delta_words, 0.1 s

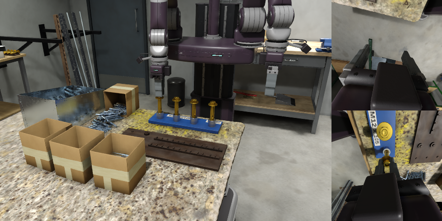R -30 378 1071, 0 100 -1, -26 -1 -97, 18. L 346 294 874, 0 100 0, 37 0 93, 94. Base. Camera 509, -1 39 92, 100 2 0

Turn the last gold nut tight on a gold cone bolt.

R down 2 near 1 cw 28 close 8 L right 0 B500500500
